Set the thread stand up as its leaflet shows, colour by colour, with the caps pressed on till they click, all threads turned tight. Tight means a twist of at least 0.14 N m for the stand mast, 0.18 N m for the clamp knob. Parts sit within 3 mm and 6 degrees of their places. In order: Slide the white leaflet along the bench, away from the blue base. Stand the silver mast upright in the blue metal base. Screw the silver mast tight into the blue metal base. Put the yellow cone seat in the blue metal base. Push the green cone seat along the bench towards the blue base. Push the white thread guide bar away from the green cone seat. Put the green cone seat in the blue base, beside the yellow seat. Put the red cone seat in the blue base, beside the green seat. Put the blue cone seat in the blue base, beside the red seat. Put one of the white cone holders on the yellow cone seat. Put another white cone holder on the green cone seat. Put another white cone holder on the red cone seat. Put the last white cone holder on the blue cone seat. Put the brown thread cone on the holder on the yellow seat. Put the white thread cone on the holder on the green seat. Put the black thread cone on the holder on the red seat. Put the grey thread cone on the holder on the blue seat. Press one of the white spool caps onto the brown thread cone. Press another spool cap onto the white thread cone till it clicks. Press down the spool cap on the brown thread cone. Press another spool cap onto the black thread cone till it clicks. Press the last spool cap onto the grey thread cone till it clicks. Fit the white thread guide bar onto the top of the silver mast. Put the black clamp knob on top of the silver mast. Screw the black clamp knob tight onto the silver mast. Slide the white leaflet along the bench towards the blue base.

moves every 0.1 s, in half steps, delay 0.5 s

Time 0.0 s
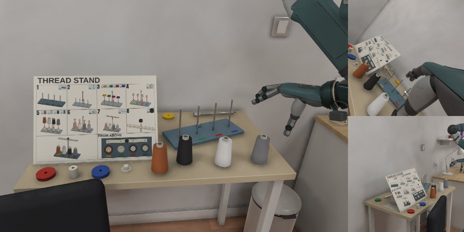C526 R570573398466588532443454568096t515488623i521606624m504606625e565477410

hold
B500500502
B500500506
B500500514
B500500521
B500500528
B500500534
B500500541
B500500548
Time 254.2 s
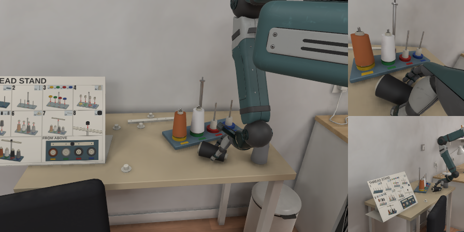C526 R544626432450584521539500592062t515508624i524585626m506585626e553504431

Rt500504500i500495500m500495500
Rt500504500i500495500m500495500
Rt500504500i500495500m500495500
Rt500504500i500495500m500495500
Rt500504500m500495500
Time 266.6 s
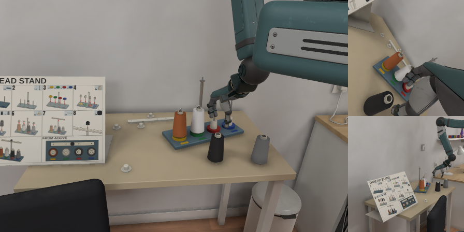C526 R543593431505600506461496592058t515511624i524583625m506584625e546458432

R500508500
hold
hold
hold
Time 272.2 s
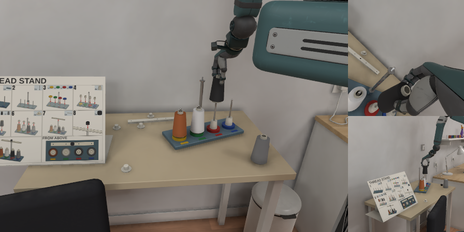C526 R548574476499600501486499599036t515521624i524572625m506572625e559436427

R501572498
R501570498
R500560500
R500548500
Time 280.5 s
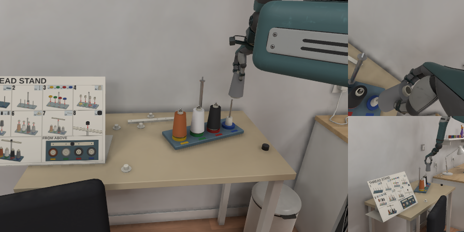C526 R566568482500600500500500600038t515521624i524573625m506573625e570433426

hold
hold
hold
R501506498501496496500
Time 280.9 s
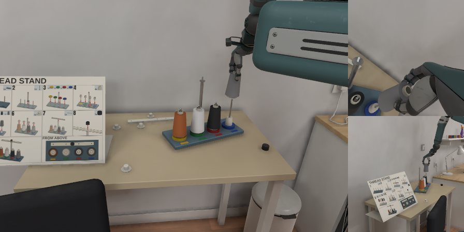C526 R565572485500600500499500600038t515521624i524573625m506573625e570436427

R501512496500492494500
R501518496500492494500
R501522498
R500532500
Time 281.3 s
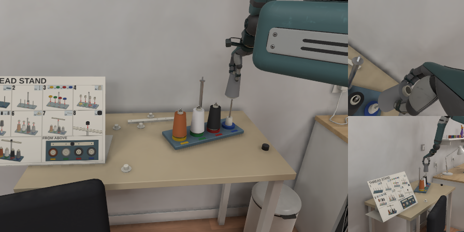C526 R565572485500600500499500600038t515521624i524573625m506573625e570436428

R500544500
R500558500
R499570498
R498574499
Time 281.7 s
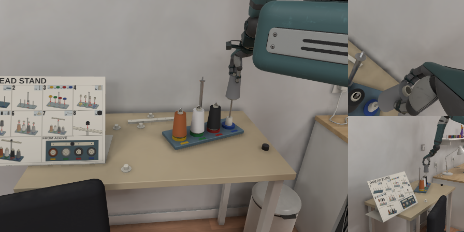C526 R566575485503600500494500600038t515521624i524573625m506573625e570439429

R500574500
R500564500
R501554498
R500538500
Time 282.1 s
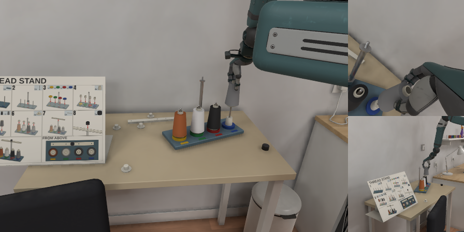C526 R566584485503600500494500600038t515521624i524573625m506573625e570449433

R500526500
R500512500
hold
hold
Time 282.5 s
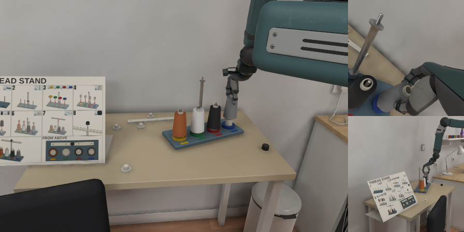C526 R565599485503600500494500600038t515521624i524573625m506573625e570462436

Rt500507499i500497500m500496499
Rt500502500i500499500m500499500
Rt500499500i500501500m500501500
Rt500497500i500503500m500503500
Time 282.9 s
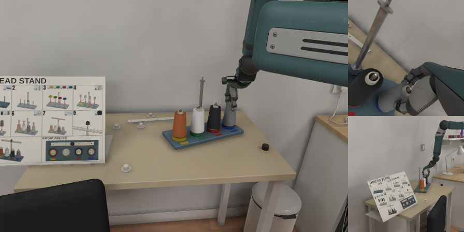C526 R565604485503600500494500600038t515521624i524573625m506573625e570465437

Rt500495500i500505500m500505500
Rt500495500i500506500m500506500
Ri500503500m500504500
hold
hold
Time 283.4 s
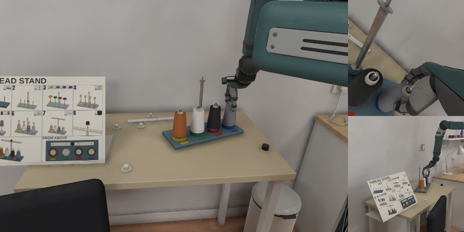C526 R565604485503600501494500600041t515519624i524575625m506575626e570465437

hold
R498480499m500499500
R491456502t500506500i500495500m500493499
R472430504502494501500m500489499
R450416506502490501500i500495500m500494500
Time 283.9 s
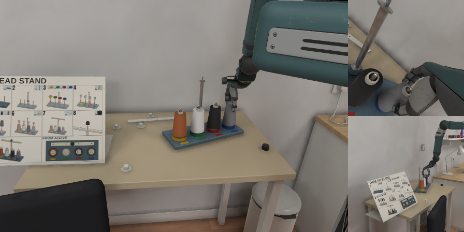C526 R565604485503600501494500600051t515514624i524579625m506580626e570465437

R431410509502486501500t500504500i500495500m500495500
R421414508502484501500t500504500i500495500
R416416509504484501500t500504500
R415416506504484501500t500501500i500499500
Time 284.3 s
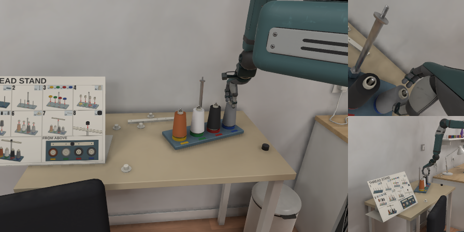C526 R563596485503600501493499600042t515518624i524576625m506574625e568458435

R411422505505484504500t500505499i500497499m500497499
R407438506505484504500t500501500i500499500m500499500
R402478507505484504500t500505499i500497499m500498499
R398518505505482504500t500499501i500501501m500502501
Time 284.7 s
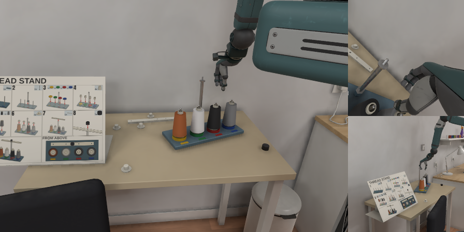C526 R548578487502600504482497598033t515522624i524570625m506570625e560443430

R399552504507482504500t500499500
R402568500507484504500
R404576499507484504500
R405576497507486504500
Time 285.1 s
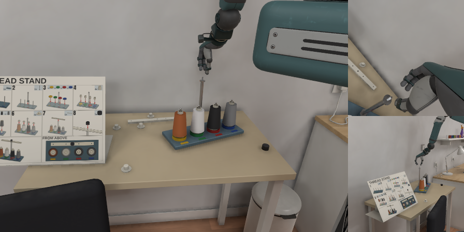C526 R530566489500600508471493595028t515525624i524568625m506568625e551435424

R405576497507486504500
R406576495507486506500
R406576493507486506500
R406576493505486504500
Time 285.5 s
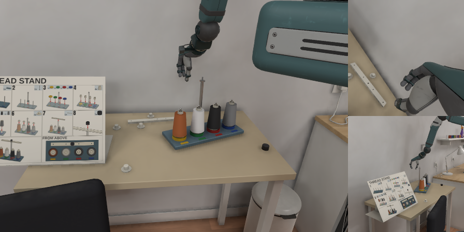C526 R510578489497599512460488591030t515524624i524569626m506570626e540448427

R409576492505486504500
R412576493505488504500
R428576491503490503500
R448572493501492502500
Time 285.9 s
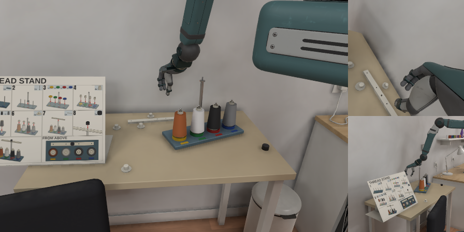C526 R491594489492599515452483586030t515524624i524569626m506570626e530466426

R470560495501496502500
R486544498
R496524499
hold
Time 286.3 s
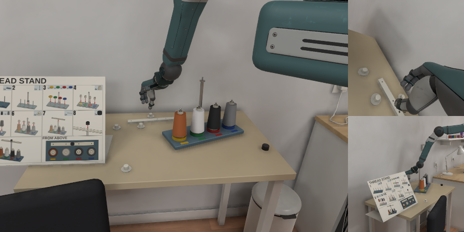C526 R474609488489598516444480581030t515524624i524569626m506570626e523487422

hold
hold
hold
R499516502
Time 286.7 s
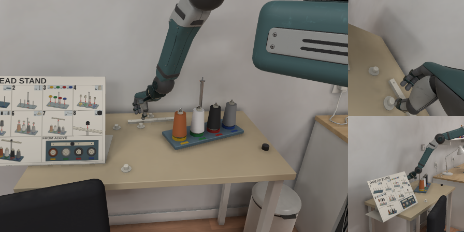C526 R470619487488598516443480580030t515524624i524569626m506570626e523499419

R499530502
R502540499
R500536500t500504501i500493500m500494500
R500530500
R500522500t500505500
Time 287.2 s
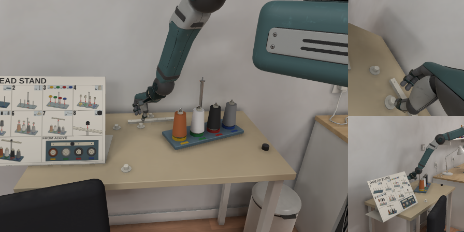C526 R469619487488598517443479580030t515524624i524569626m506570626e523500418

R500512500i500497499m500498499
Rt500507498i499497499m500497499
Rt500502500i500501500m500499500
Rt500503500i500496500m500496500
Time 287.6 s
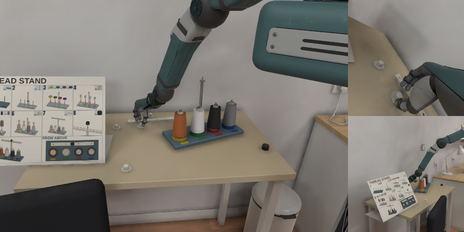C526 R470627487488598516443480580023t515527625i524564626m506565626e526510416

Rt500502500m500496500
Rt500504500i500495500m500495500
Rt500499500i500495500m500495500
Rt500501500i500499500m500499500
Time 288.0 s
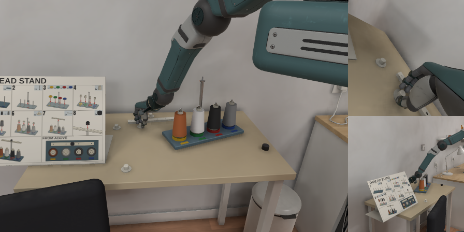C526 R470628487488598517443479580015t515532624i523561625m506562625e526513415

Rt500506499i499498499m500498499
Rt501512496i499497498m500497497
Rt501514496i499495498m499495497
Rt501512496
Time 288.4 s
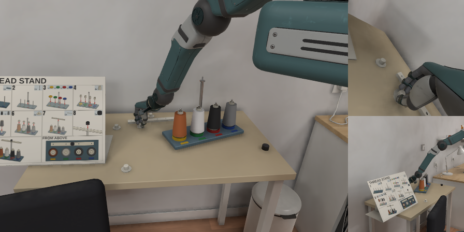C526 R469628487488598517443479580011t515532624i524557626m506559626e526512415

Ri499493498m500493498
hold
Rt500507498i499495498m500495498
Ri499496499
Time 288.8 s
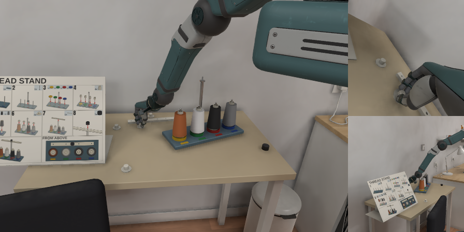C526 R470628487488598517443479580008t516535624i524557625m506559625e526512415

R502498501t500508498
R504482499
R508462494
R523438484500502500500
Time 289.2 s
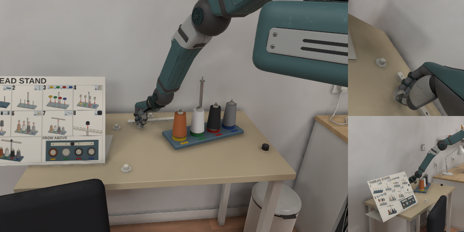C526 R469628487488598517443479580008t516534624i524556625m507558625e526512415

R544426469500504500500
R562422458500506500500t501510497i499496498
R572426453500506500500t501512496i499495498m500495498
R577428450500506500500t501513496
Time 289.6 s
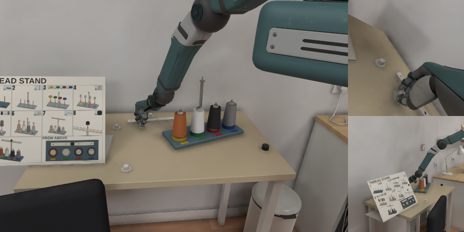C526 R470625487488598517443479580008t515534624i524556625m506558625e525506417

R577430450498506499500
R577430450498508499500
R575432449498508499500i498494498m500494498
R573434451499508498500
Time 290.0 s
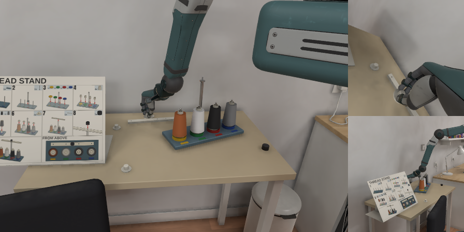C526 R482610479488598518446478581008t515534624i524556625m506558625e524482423

R569440456499508498500
R559458461500506500500
R549478469500506500500
R533504480
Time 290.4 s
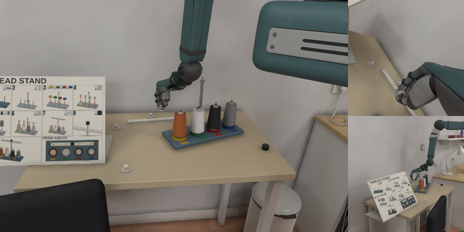C526 R497595469489598518450478584007t516535624i524556625m507558625e528463424

R517522491
R507522498
hold
R502500501500500500500
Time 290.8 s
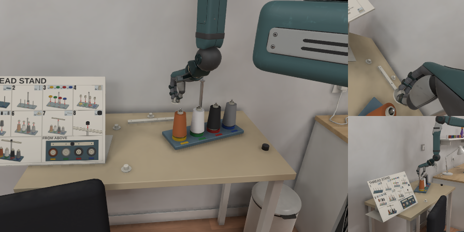C526 R509586460490598519454479586008t516535624i524556625m507558625e532453425

hold
hold
hold
R500506500501498498500
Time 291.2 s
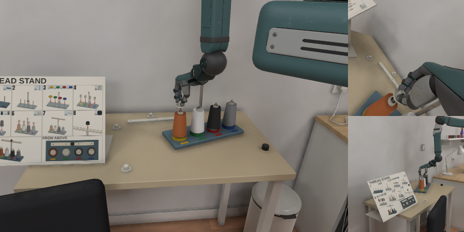C526 R511589459490598519455479587008t516535624i524556625m507558625e533456426

R500512500502496494500
R500518500501496496500
R498518499
R498518499
R499518502
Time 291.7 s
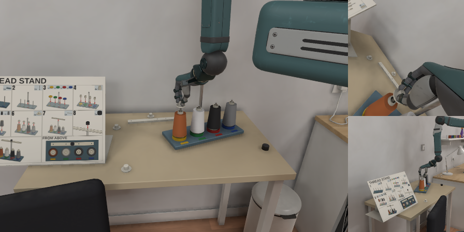C526 R512589459491598519454479586008t516535624i524556625m507558625e533456426

R499516502
R500514500
R499520502
R499524502
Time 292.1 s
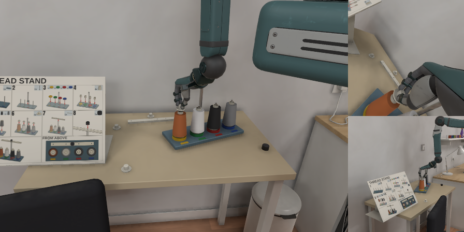C526 R511593459492598519452479586008t516535624i524556625m507558626e532459426

R499528502
R499532502
hold
R499532504
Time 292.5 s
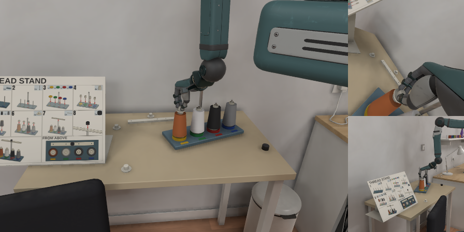C526 R511594459492598520453479585007t516535624i524556625m507558625e532461427

hold
hold
R499520504
R499510504
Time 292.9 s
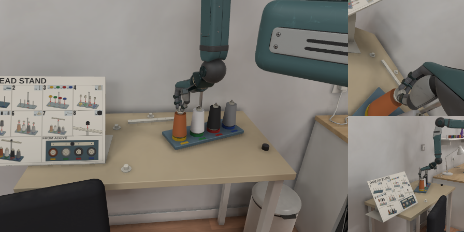C526 R512595458492598520453479585007t515536623i524557626m507559625e532462427

R499502504
R501498502
R501496502
R499496502
R499496502t500508498i499496499m499496498
Rt500510497
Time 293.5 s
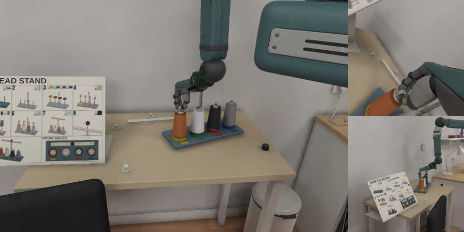C526 R511595459492598519453479586007t515535624i524556625m507558625e532461426

Rt501512496i499495498m499495497
Rt501513496
Rt501510497i499496498m500496498
Rt500503499i500499500m500499500
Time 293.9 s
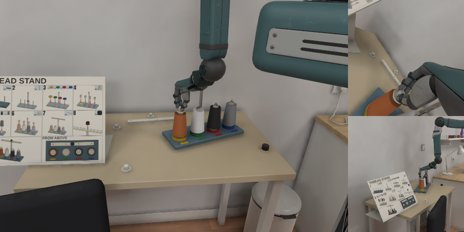C526 R511594459492598519452480586008t515534624i524556626m506558625e532460426

Rt500499500i500501500m500502500
Rt500497500i500503500m500504500
Rt500495500i500506500m500506500
Rt500493500i500511500m500508500
Rt500495500i500508500
Rt500499500
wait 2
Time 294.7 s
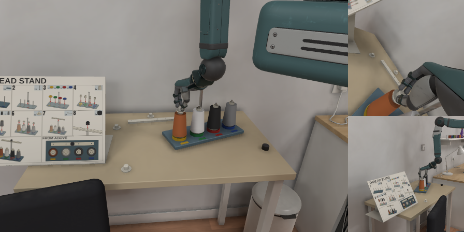C526 R511594459492598519453479586013t516531624i524558625m506560625e532460426

R496484505
R492468512501498498500t500498500i500502500m500502500
R480462534
R467468555499498498500i500502500
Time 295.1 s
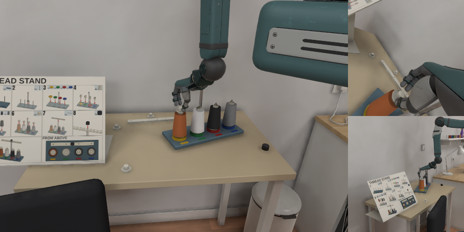C526 R511594459492598519453479586026t515526624i524567625m506567625e532460426

R453480576499496496500
R445492586497494495500t500499500
R444500592498494493500
R444500592498494493500
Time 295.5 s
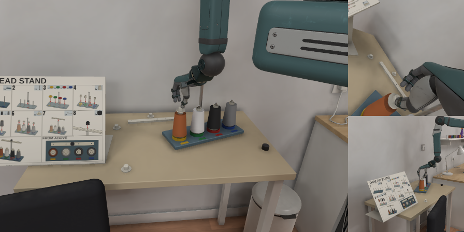C526 R510589462493598520452479585028t515526624i524568625m506568625e533455425

R444500592498494493500
R442500591498494493500
R442502589497494495500
R445502586497496495500
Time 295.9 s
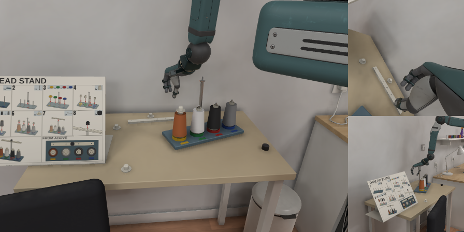C526 R499586479496598518448483584029t515525624i524569625m506569625e532455425

R452500578499496496500
R460500565
R469500547501498498500
R480500532
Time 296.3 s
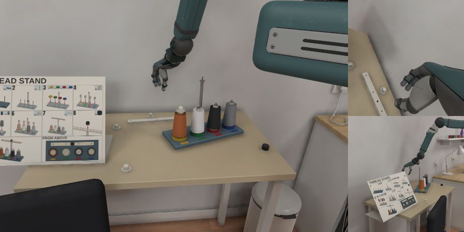C526 R488587498500599515444487582030t515525624i524569625m506569625e530464426

R489498517
hold
hold
hold
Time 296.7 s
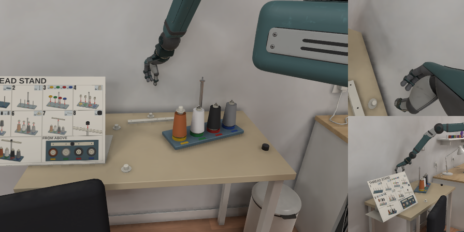C526 R479587511502599514442490581030t515525624i524569625m506569625e529477427

R500504500
R500514500e500514500
R500528500e500528500
R500542500e500542500
R500552500e500552500
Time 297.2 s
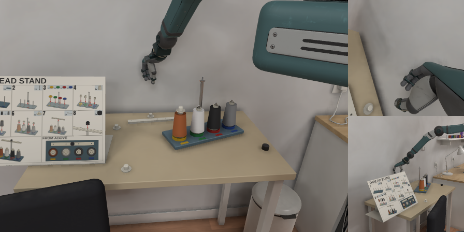C526 R478587513502599514442490580030t515525624i524569625m506569625e529480426

R500556500e500556500
R501554498e500552500
R500550500e500550500
R500548500e500548500
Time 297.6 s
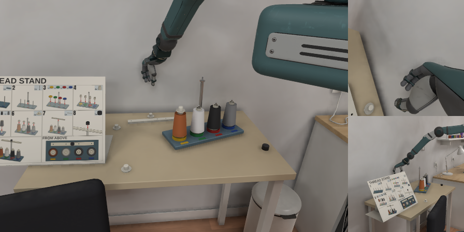C526 R478591513502599514442490580030t515525624i524569625m506569625e529486426

R500548500e500548500
R500546500e500544500
R500546500e500546500
R500546500e500546500
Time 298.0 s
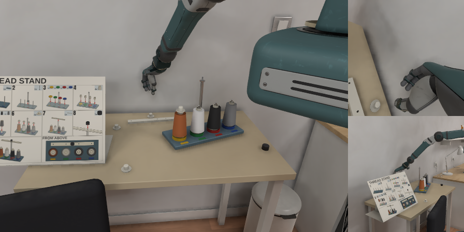C526 R478602513502599514442490580030t515525624i524569625m506569625e530497426

R500542500e500540500
R500528500e498528501
R500514500
R500502500
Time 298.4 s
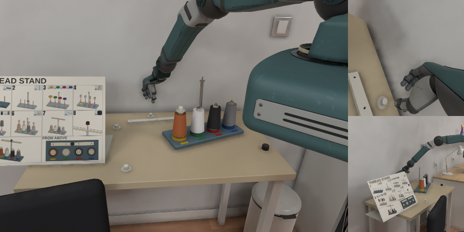C526 R478612513502599514442490580030t515525624i524569625m506569625e530507426

hold
hold
hold
R500516500
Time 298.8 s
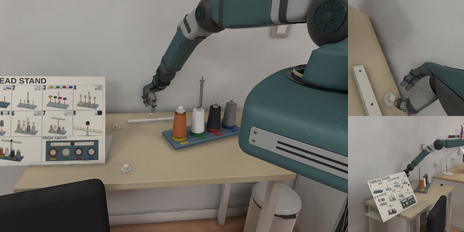C526 R478619513502599514442490580030t515525624i524569625m506569625e529513426

R500532500
R501540498
R500536500t500505500i500495500m500495500
R500530500
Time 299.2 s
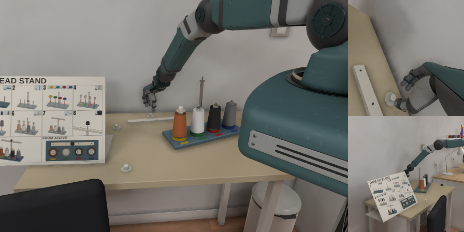C526 R478619513502599514442490580030t515525624i524569625m506569625e529513426

R500524500t500505500i500495500m500495500
R500514500t500504500i500495500m500495500
Rt500504500i500495500m500495500
Rt500504500i500495500m500495500
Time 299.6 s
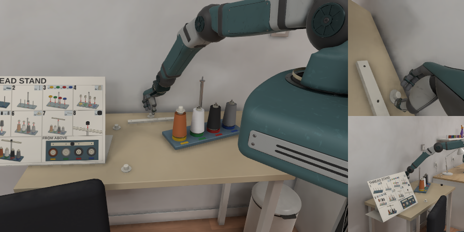C526 R478626513502599514442490580028t515525624i524568625m506568625e530520426

Rt500504500i500495500m500495500
Rt500504500i500495500m500501500
Rt500502499i499499499m500499499
Rt501507497i499497498m500496498
